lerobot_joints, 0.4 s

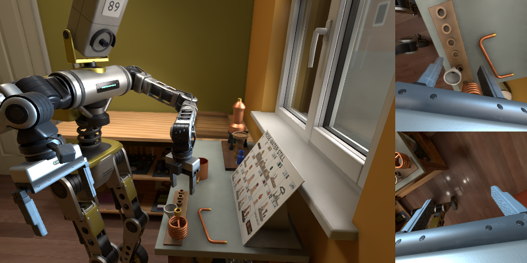R joints 137 102 -125 128 -96 94 -152, 324 -400 263, 20 0 -98, 0 -100 0, 110. L joints 71 2 -88 76 71 -89 153, 430 -53 115, 1 3 -100, 98 -20 0, 67. Torso joints 465. Base. Camera 695 -657 579, -31 88 -36, 94 34 2
{"right_j1.pos": 137.1, "right_j2.pos": 101.8, "right_j3.pos": -125.4, "right_j4.pos": 127.7, "right_j5.pos": -95.6, "right_j6.pos": 93.9, "right_j7.pos": -152.4, "right_grip.pos": 100, "left_j1.pos": 71.2, "left_j2.pos": 1.9, "left_j3.pos": -87.5, "left_j4.pos": 76.2, "left_j5.pos": 70.6, "left_j6.pos": -88.9, "left_j7.pos": 152.8, "left_grip.pos": 61, "t1.pos": 465.1, "forward.pos": 0.0, "left.pos": 0.0, "turn_left.pos": 0.0}

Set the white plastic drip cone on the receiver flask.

{"right_j1.pos": 137.0, "right_j2.pos": 101.9, "right_j3.pos": -125.5, "right_j4.pos": 127.7, "right_j5.pos": -95.7, "right_j6.pos": 93.9, "right_j7.pos": -152.4, "right_grip.pos": 100, "left_j1.pos": 68.3, "left_j2.pos": -7.4, "left_j3.pos": -89.1, "left_j4.pos": 68.0, "left_j5.pos": 68.3, "left_j6.pos": -85.6, "left_j7.pos": 152.6, "left_grip.pos": 61, "t1.pos": 465.4, "forward.pos": 0.0, "left.pos": 0.0, "turn_left.pos": 0.0}
